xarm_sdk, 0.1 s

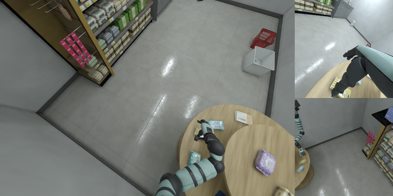R 306 -390 254, -2 -4 -100, 95 -33 0, 96, tips 15 -12 123, 26 105 124, 5 106 125, -16 106 122, -40 102 103. Base. Head 0 69. Camera 256 0 1034, 36 0 -93, 0 -100 0
arm.set_servo_cartesian([306.4, -389.5, 254.4, -179.7, 2.8, 70.9])
arm.set_gripper_position(850)
arm.move_thumb(15.0, -12.0, 123.1)
arm.move_index(25.9, 105.4, 124.4)
arm.move_middle(5.0, 106.3, 125.3)
arm.move_ring(-16.1, 106.2, 121.7)
arm.move_little(-39.7, 102.0, 103.2)
base.move(0.0, 0.0, 0.0)
head.move(-0.1, 68.8)

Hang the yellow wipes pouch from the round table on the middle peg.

arm.set_servo_cartesian([298.1, -439.7, 248.4, -179.6, 3.9, 66.0])
base.move(-0.1, -0.1, 0.0)
